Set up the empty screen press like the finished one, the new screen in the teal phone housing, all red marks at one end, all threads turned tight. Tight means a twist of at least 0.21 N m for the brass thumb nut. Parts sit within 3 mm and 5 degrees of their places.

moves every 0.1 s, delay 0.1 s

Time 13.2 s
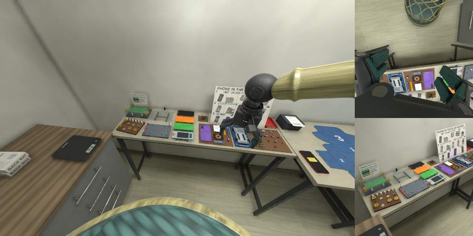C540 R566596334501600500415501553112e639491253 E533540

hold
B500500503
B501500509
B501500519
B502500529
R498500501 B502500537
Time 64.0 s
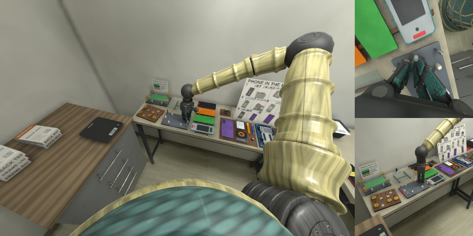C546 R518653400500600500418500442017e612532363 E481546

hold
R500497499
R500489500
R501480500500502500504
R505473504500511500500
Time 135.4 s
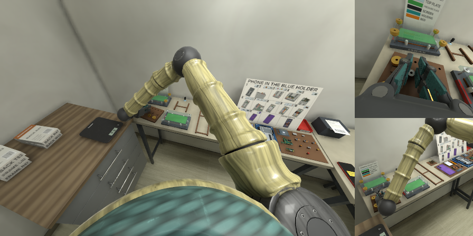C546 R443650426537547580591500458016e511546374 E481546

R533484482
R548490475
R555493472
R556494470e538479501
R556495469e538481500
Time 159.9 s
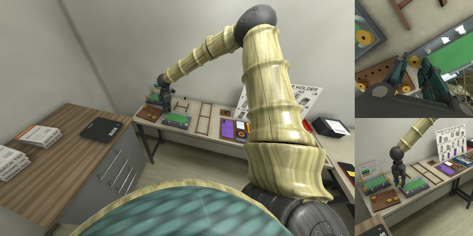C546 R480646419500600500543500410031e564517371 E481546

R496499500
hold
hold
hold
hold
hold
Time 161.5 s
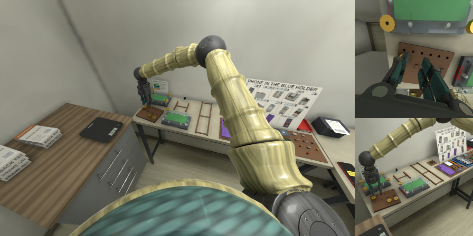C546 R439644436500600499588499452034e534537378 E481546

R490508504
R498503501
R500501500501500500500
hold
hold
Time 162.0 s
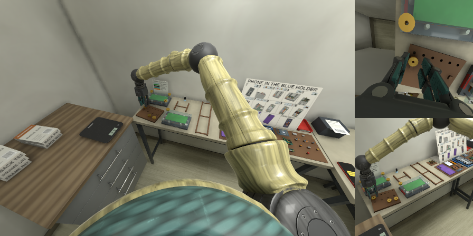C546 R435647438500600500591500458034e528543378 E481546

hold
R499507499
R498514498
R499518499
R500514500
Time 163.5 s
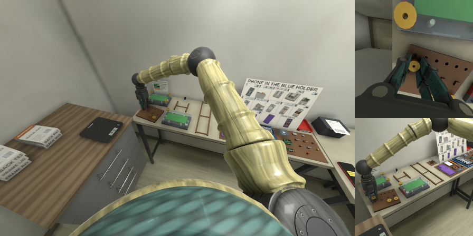C546 R435654437500600500591500458023e527547379 E481546

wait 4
R500490499
R504481497
R520477487500502500500
R536481474500504500500
R547486467500504500500e551466496
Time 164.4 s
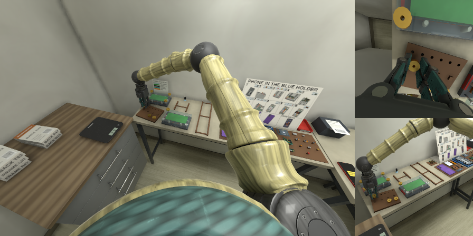C546 R438648435500600500590500457023e531541378 E481546

R552491464499504500500e553470494
R552494464499505500500e551471491
R552494463499505499500e548473489
R552493463499505499500e547475487
R552493463499505499500e547477485
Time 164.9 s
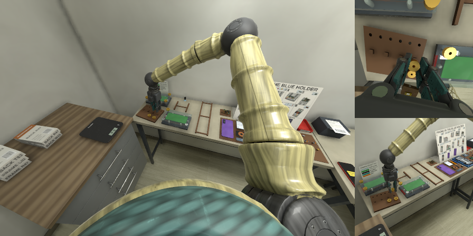C546 R465644417499600501586501450023e558524374 E481546

R552493463499505499500e547478483
R552494463499505499500e547480481
R553494462499505500500e548481478
R552494463499505500500e548484477
R551494465499505499500e546487476
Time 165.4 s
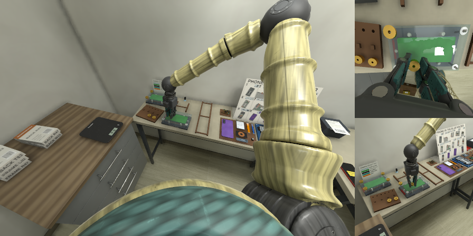C546 R493641397499600501581501442023e584512365 E481546

R547495467499505499500e543490476
R535500475500504499500e531495483
R522504484
R510504493
hold
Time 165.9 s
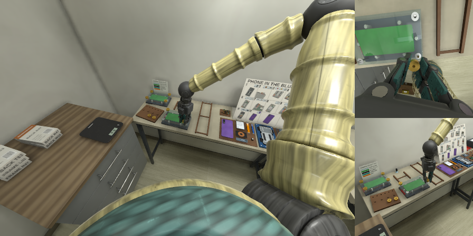C546 R514640383499600501577501436023e603508355 E481546

R500500499
hold
R500500500
R504502505
R508505509
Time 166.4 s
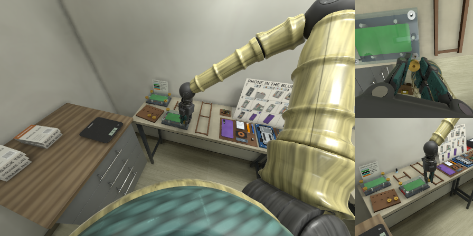C546 R515641382500600500577501436023e603508355 E481546

R507506507
R503504503
R499502500
R498502499
R499503499
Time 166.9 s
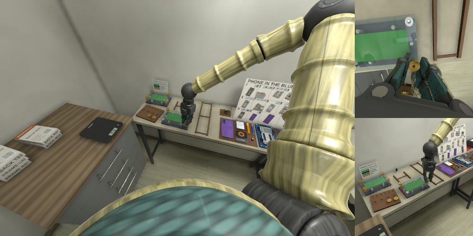C546 R517643385500600500577500436023e604509355 E481546

R500504500
R500504500
R500503500
R500502500
R500501500500500499500
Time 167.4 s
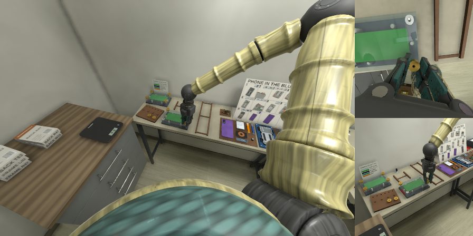C546 R517645385499600500577501436023e604510356 E481546

hold
hold
R500500500500500500510
R500500500500500500508
hold
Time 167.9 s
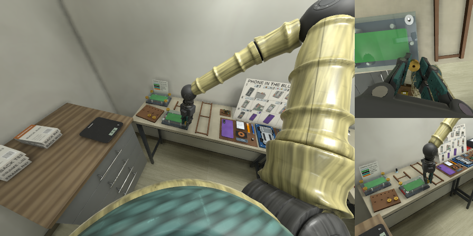C546 R517645385499600500577501436026e604510357 E481546

R499500499
R495500496
R489500490e491499503
R489500488
R497500490
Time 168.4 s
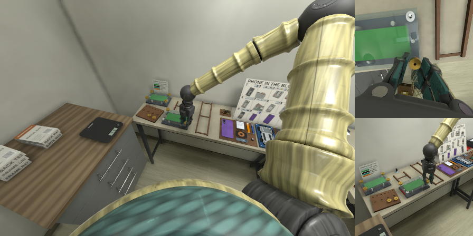C546 R515645383500600500577500436031e602510357 E481546

R510500502
R522500519
R521501525e518510497
R509501518e507508501
R492500500e491499504
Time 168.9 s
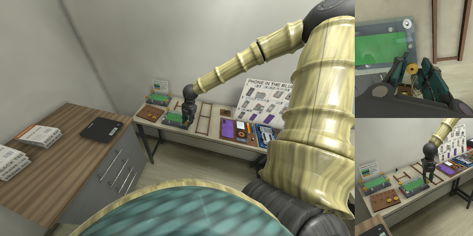C546 R520645387499600500577501436031e606511356 E481546

R477499481e479492506
R478499474e481491504
R491498482e494495500
R508499500e509501496
R523500519e521508494
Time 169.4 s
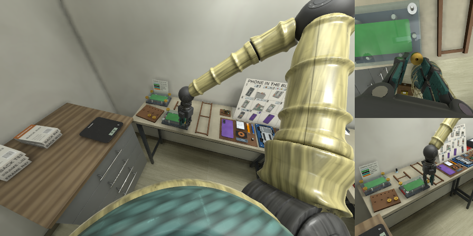C546 R514646381500600500577500436031e601509358 E481546

R522501524e518510496
R508500517e506505500
R492500500e491499504
R477500481500500499500e479493506
R478499475e480492504
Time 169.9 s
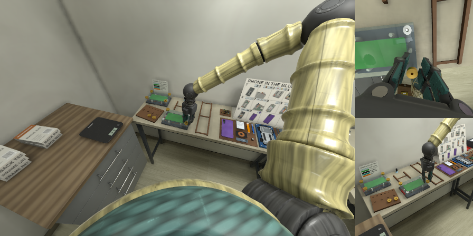C546 R519646388499600500577500436031e605512356 E481546

R492499482
R509500499
R523501519
R521501525
R508500517e507507501
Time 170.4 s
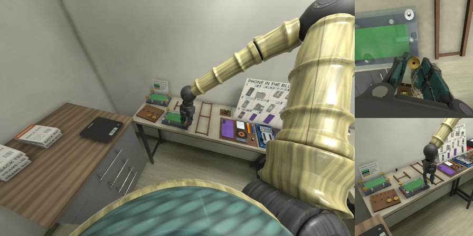C546 R518645385500600500577500436031e604510356 E481546

R492500500e493501505
R477499481e481493506
R478499475
R492499482
R508499499
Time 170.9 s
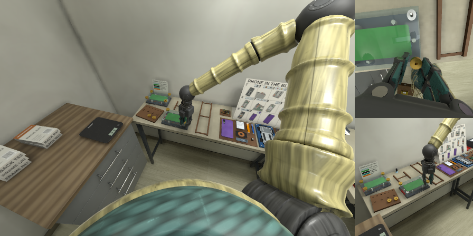C546 R514646383500600500577500436031e601510358 E481546

R522500519
R522501524
R508501517e508508501
R492500500
R478499481
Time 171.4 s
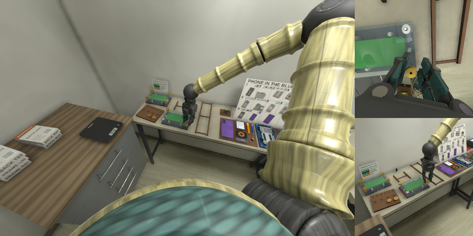C546 R520646389499600500577500436031e606512356 E481546

R478499475
R491499482
R509499499e511502496
R523500519e523510495
R522501525e518511497
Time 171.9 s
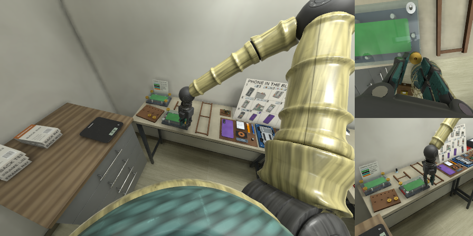C546 R516646382500600500577500436032e602509357 E481546

R508501517e505507501
R491500499e491499504
R477499481e480492505
R479499475e481491503
R492499482
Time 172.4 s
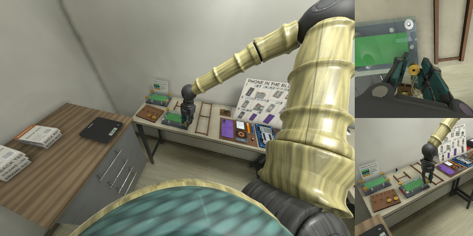C546 R516646385500600500577500436031e602511357 E481546

R508500499
R523500519
R522501525
R508501517e507507501
R491500500e493501505
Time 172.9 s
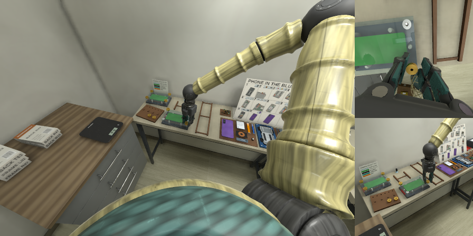C546 R520646387499600500577500436031e605511356 E481546

R477499480e481493506
R477499475e480491504
R487499483
R497499493
R501500498
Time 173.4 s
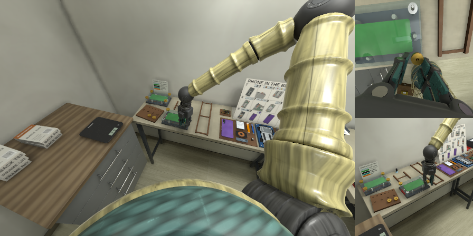C546 R514646381500600500577500436031e600509358 E481546

hold
hold
hold
hold
R503500499
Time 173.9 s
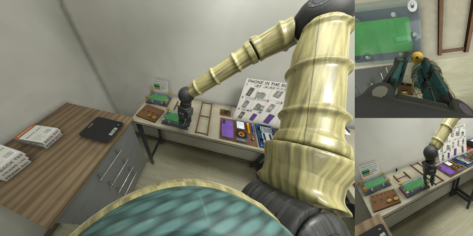C546 R514646381500600500577500436031e600509358 E481546

R507500501
R514499511
R520500521
R514500519e511507499
R500500509e499504503
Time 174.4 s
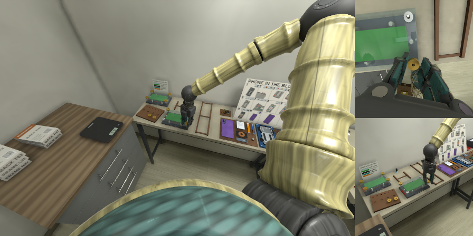C546 R519646385500600500577500436031e605510356 E481546

R485500492e486497505
R478499479e481491504
R486499480e488493501
R500499490e501497498
R515499508e514505496
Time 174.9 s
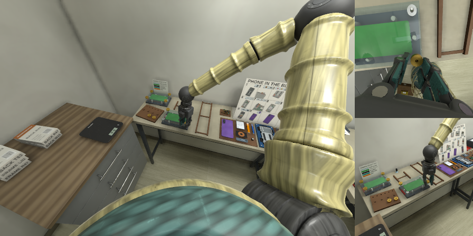C546 R514646382500600500577500436031e600509358 E481546

R521500521
R513500519
R499500509
R485500492
R479500479
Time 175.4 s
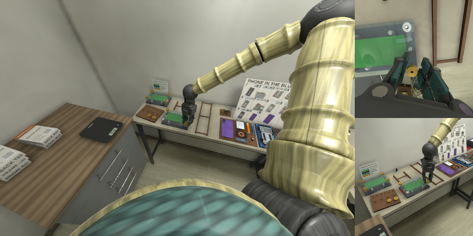C546 R518646388499600500577500436031e604511357 E481546

R486499480e490495501
R500499490
R514499508
R521500520
R513500519
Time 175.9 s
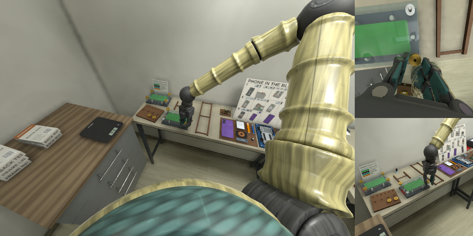C546 R516646383500600500577500436031e602509357 E481546

R499500509
R485500492e487498505
R479500479e483494505
R483500481e487494503
R493499488
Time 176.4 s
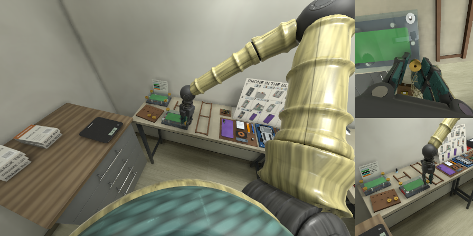C546 R515646384500600500577500436032e600510358 E481546

hold
hold
hold
hold
hold
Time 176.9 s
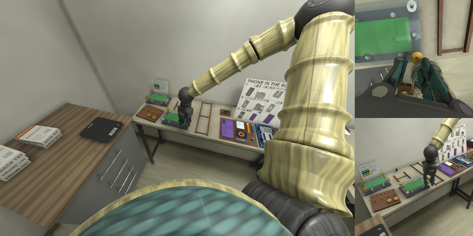C546 R514646381500600500577500436031e599509358 E481546

hold
R507500508
R513499514500500500486
R510499511
hold
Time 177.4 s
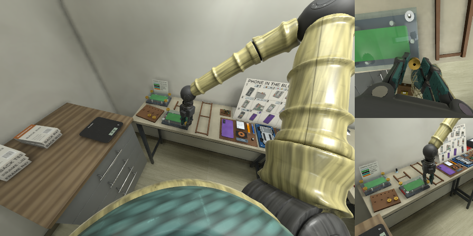C546 R517646384500600500577500436026e602510357 E481546

hold
R500500501500504499500
R500500501500522499500e493494500
R500500501500542499500
R500500501501552499500e481482497
